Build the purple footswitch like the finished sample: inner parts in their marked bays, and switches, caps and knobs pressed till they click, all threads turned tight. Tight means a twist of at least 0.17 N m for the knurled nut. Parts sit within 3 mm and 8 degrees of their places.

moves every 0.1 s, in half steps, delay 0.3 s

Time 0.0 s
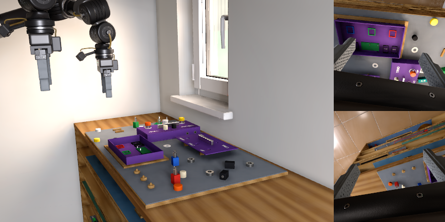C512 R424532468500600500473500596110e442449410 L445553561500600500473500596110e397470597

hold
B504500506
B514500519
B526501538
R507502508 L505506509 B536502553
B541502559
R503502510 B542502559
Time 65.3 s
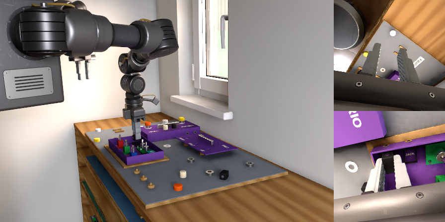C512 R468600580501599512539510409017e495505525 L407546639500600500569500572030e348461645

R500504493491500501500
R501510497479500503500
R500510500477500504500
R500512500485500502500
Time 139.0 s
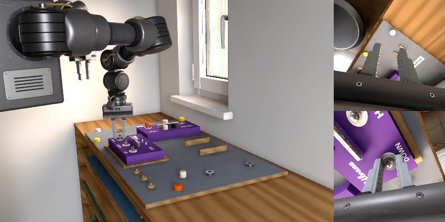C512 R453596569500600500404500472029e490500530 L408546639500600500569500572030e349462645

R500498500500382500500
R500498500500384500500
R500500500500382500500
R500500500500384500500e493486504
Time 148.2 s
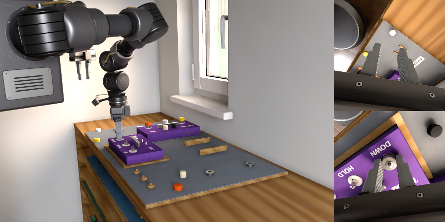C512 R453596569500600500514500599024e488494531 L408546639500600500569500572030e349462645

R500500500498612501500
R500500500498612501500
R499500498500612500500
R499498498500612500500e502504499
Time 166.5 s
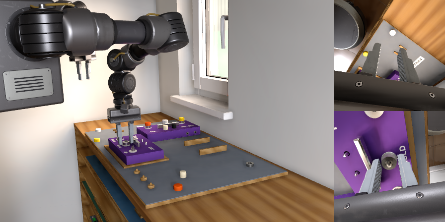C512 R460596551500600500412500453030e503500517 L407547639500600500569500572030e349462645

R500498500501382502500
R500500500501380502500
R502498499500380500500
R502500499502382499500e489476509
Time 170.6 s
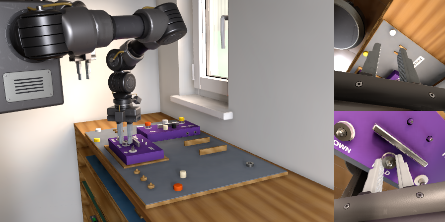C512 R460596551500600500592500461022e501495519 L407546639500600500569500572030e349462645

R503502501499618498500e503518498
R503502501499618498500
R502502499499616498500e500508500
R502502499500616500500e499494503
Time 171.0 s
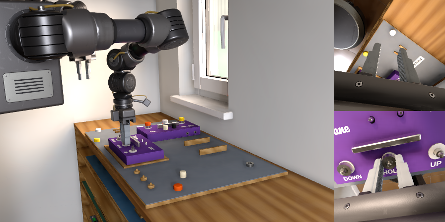C512 R460596551500600500533500406022e503499517 L407546639500600500569500572030e349462645

R502502499500616500500
R502502499499616498500e500508500
R502502499500618500500e499496503
R502502499500620500500e498490504
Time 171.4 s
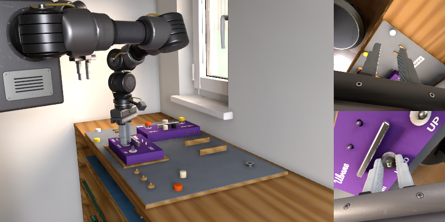C512 R460596551500600500443500418022e503501517 L407546639500600500569500572030e349462645

R502502499500610500500
R502502499500570500500
R502502499500528500500
hold
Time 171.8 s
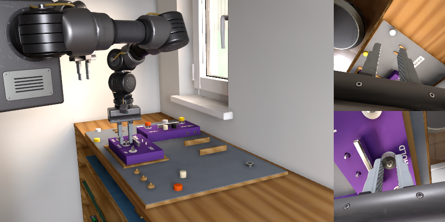C512 R461596551500600500403500477022e503500517 L407546639500600500569500572030e349462645

hold
R502502499500454500510
R500502500500408500507
R502502499500384500500e493476508
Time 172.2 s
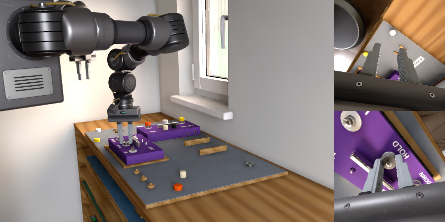C512 R461596551500600500400500508022e503501517 L407546639500600500569500572030e349462645

R500500500500380500500
R497498499500382500500
R497498499500382500500
R500498500500384500500e494480506
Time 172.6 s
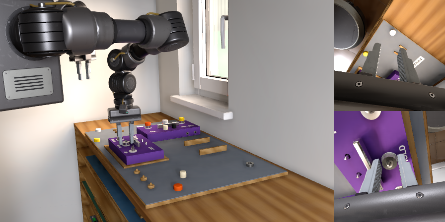C512 R461596551500600500409500458029e503499517 L408546639500600500569500572030e349462645

R502500499500382500500
R500500500500380500500e492476507
R500500500500382500500
R500500500501384502500e491476508
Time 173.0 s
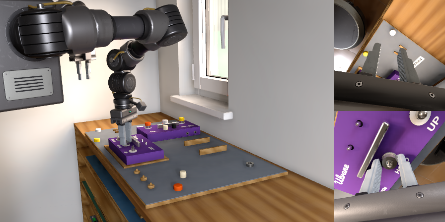C512 R461596551500600500470500405029e501495519 L407546639500600500569500572030e349462645

R499500498501382502500
R500498500500382500500
R500500500500382500500
R500500500500384500500e487476510
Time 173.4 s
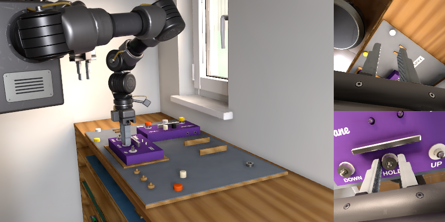C512 R461596551500600500551500414029e499491520 L408546639500600500569500572030e349462645

R500500500501382502500
R500498500501382502500
R501500497500382500500e500500500
R500500500502382499500
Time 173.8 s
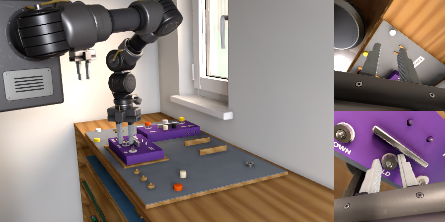C512 R461596551500600500598500479029e497486522 L408546639500600500569500572030e349462645

R500500500501384502500e504504495
R500498500500384500500e502504499
R500500500500382500500
R500500500500382500500e500496500
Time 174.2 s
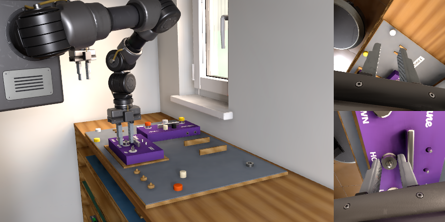C512 R461596551500600500581500559029e496485523 L407547639500600500569500572030e349462645

R499502498500382500500e500502500
R500498500500384500500
R500498500500390500500
R500500500500428500500
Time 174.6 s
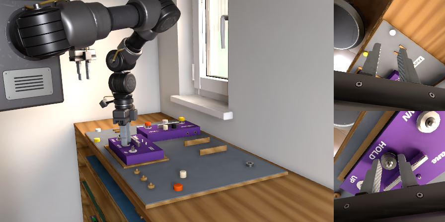C512 R461596551500600500511500599029e496485523 L408547639500600500569500572030e349462645

hold
hold
hold
R500500500500546500471
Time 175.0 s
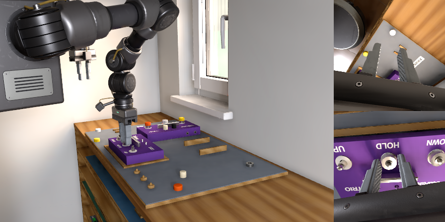C512 R461596551500600500443500582029e495483524 L408546639500600500569500572030e349462645

R500500500500592500500
R502500499500616500500
R502500499500618500500
R500500500501618502500e509518492
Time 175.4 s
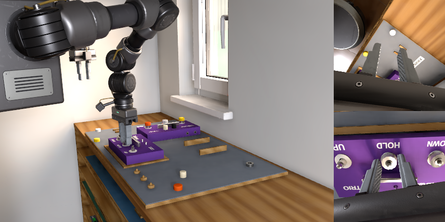C512 R461596551500600500450500587029e495483523 L408546639500600500569500572030e349462645

R500500500502618499500
R498500501502618499500
R500500500500618500500
R500500500500618500500
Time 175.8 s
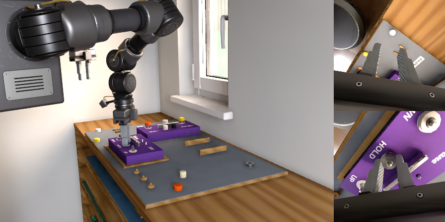C512 R461596551500600500530500595022e498488521 L408546639500600500569500572030e349462645

R500500500502618499500
R501500502502618499500e506518494
R501500502500618500500
R501500502500618500500
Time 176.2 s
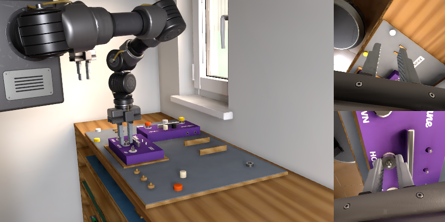C512 R461596551500600500595500532022e501494519 L408546639500600500569500572030e349462645

R501500502500618500500
R501500502500616500500e502516496 Le500498500
R501500502499616498500
R503500501499618498500
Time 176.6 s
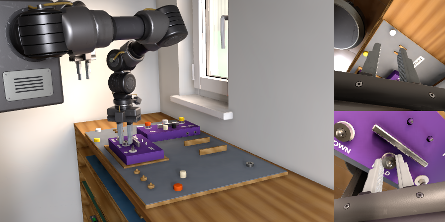C512 R461596551500600500592500460022e502497518 L407546639500600500569500572030e349462645

R503500501499618498500
R503500501499618498500e498498504
R502500499500620500500e498490504 Le500500500
R502502499499620498500
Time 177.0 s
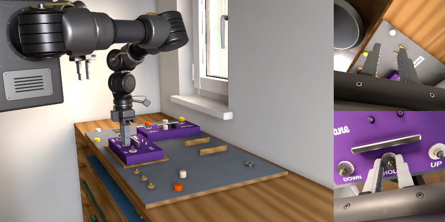C512 R460596551500600500533500405022e503500517 L407546639500600500569500572030e349462645

R502502499499618498500e498498501 Le500500500
R502502499500618500500e499494503
R502502499500618500500
R502502499500618500500
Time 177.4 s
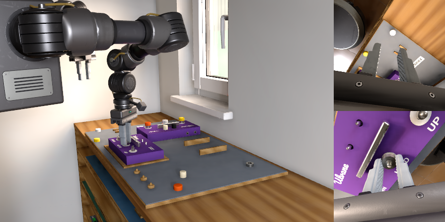C512 R460596551500600500452500412022e503501517 L407546639500600500569500572030e349462645

R502502499500610500500e502518496
R501502497500572500500
hold
hold
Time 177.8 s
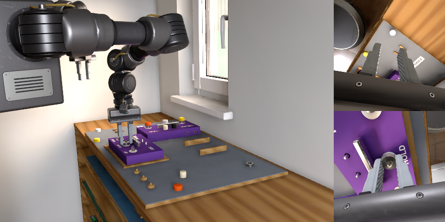C512 R461596551500600500403500477022e503502516 L407546639500600500569500572030e349462645

hold
R501500497500500500500
hold
hold
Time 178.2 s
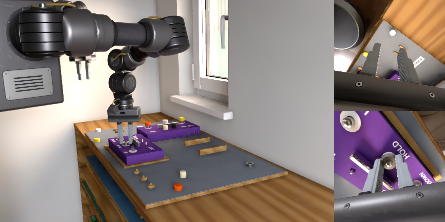C512 R461596551500600500400500509022e504503516 L407547639500600500569500572030e349462645

R499500498500452500510
R499500498500406500507
R501502497500384500500e494476510
R502500499500384500500
R498498501500382500500
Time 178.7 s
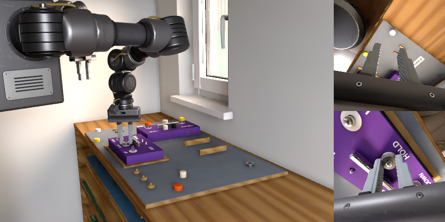C512 R461596551500600500400500499022e503503516 L407546639500600500569500572030e349462645

R498498501500380500500
R500500500500380500500
R500500500500382500500e493474508
R500500500500384500500
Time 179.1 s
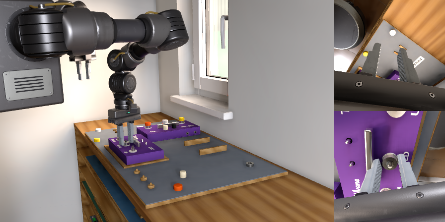C512 R461596551500600500433500426029e502498518 L408546639500600500569500572030e349462645

R500500500500384500500
R499500498500384500500
R500498500501384502500e493480504
R500500500501384502500
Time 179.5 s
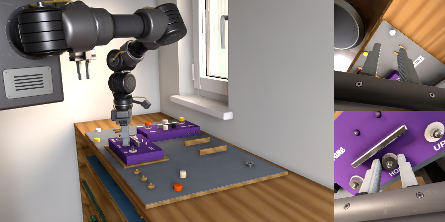C512 R461596551501600500511500401029e501494519 L408546639500600500569500572030e349461645

R500500500500382500500
R500498500500382500500e487474510
R500500500500382500500
R500500500501382502500
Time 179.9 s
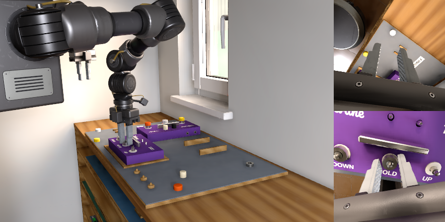C512 R461596551500600500587500450029e499490521 L408546639500600500569500572030e349462645

R500500500501384502500
R500500500500382500500e500494500
R501500497500382500500
R499500498500382500500
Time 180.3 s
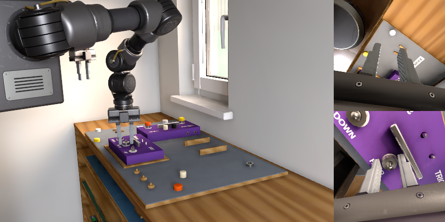C512 R461596551500600500598500520029e497486522 L407546639500600500569500572030e349462645

R500500500500384500500e502500499
R500500500501384502500
R502500499501382502500
R500498500500382500500
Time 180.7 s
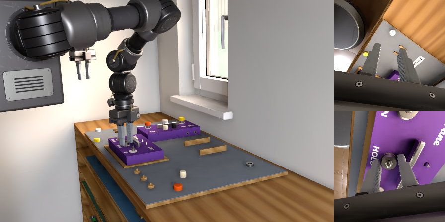C512 R461596551500600500550500586029e496484523 L408546639500600500569500572030e349462645

R500498500500390500500
R498500501500428500500
hold
hold
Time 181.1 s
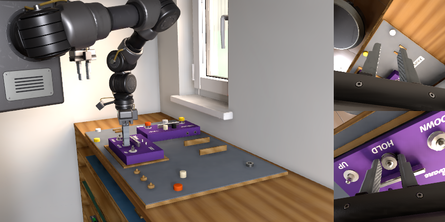C512 R461596551499600500470500595029e495483523 L408546639500600500569500572030e349462645

hold
R502500499500546500471
R500500500500590500500
R499500498500612500500
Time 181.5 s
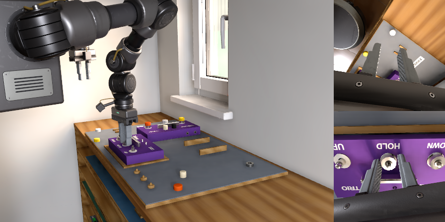C512 R461596551500600500442500581029e494482524 L408546639500600500569500572030e349462645

R500500500500616500500
R500500500500616500500e509518495
R500500500500616500500
R498500501500616500500
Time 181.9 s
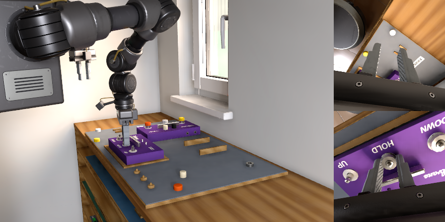C512 R461596551500600500488500599024e496485523 L408546639500600500569500572030e349462645

R498500501500616500500
R500500500500614500500
R500500500498616501500e506518494
R500500500498616501500
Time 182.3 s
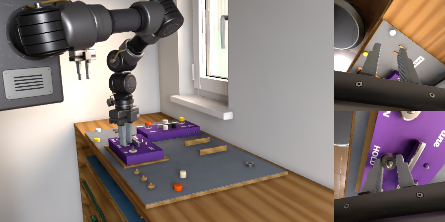C512 R461596551500600500565500576024e499489521 L407546639500600500569500572030e349461645

R500500500500616500500
R500500500500614500500
R501500502500616500500
R501500502500616500500e504516495 Le502500499
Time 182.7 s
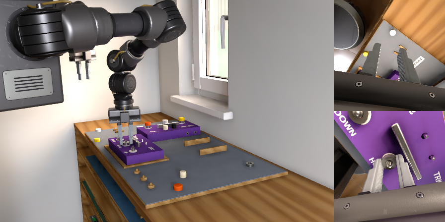C512 R461596551500600500600500505024e501493519 L407546639500600500569500572030e349462645

R501500502500616500500
R501500502500614500500
R500500500498610501500
R502500499500594500500
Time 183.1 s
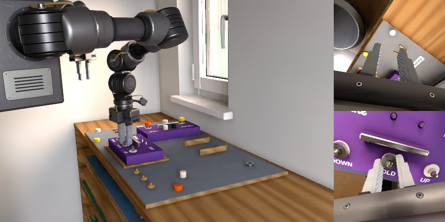C512 R460596551500600500572500430024e502497518 L408546639500600500569500572030e349462645

R502500499499576498500
R502500499499564498500
R502500499499562498500e498492504
R502500499498560501500e496478509
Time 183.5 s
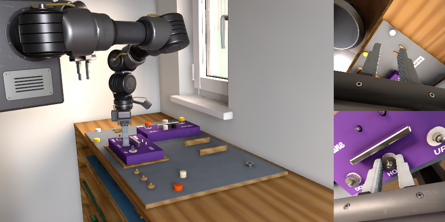C512 R460596551499600500504500400024e503502516 L408546639500600500569500572030e349462645

R502500499498560501500
R502500499499560498500
R502500499499562498500
R502500499500562500500
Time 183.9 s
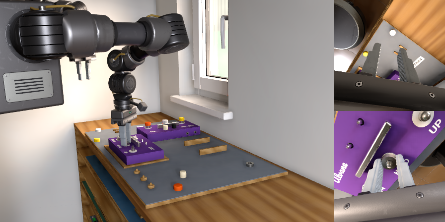C512 R460596551500600500460500408024e503501517 L407546639500600500569500572030e349462645

R502500499500560500500e500506500
R502500499498560501500e498490504
R500500500498558501500e495480507
R498500501500546500500
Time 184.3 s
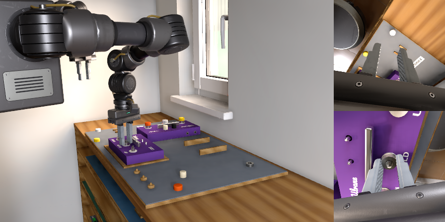C512 R461596551500600500425500433024e503503516 L407547639500600500569500572030e349462645

R498500501500530500500
R500500500500488500500
hold
hold
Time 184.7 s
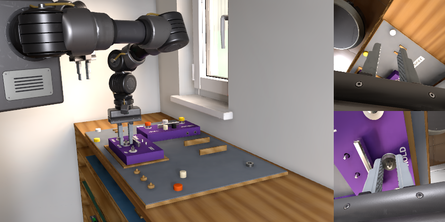C512 R461596551500600499406499467022e503500517 L407546639500600500569500572030e349462645

hold
hold
R500500500500510500500
R500500500500520500500
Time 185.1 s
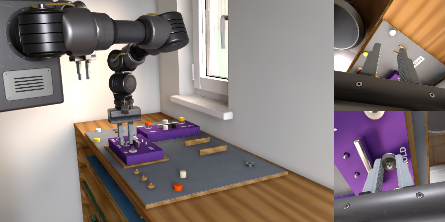C512 R461596551500600499407499462022e503500517 L407546639500600500569500572030e349462645

R500500500500518500500
R500500500500510500500
hold
hold
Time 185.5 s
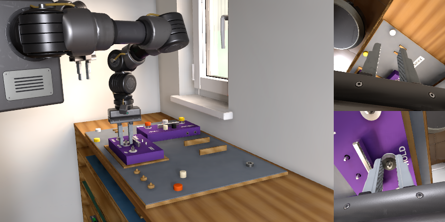C512 R461596551500600499405499470022e503501517 L408546639500600500569500572030e349462645

R500500500500502500510
R500500500500502500507
hold
hold
hold
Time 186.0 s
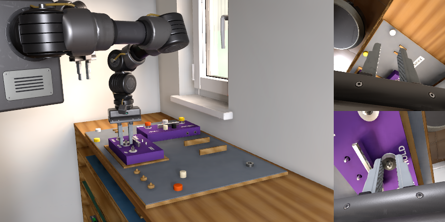C512 R461596551500600499404500472022e503501517 L408546639500600500569500572030e349462645

hold
R500484500
R503466498500498500500
R518444492500486500500
R539438484500472500500
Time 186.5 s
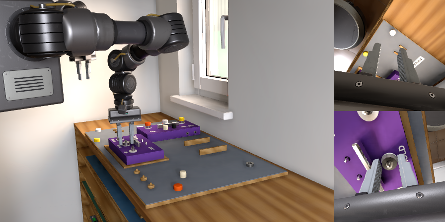C512 R461596551500600499404500472029e503501517 L408546639500600500569500572030e349462645

R574456471500450500500
R603480459500432500511
R620498452501424502500e551476408
R624500451501422502500
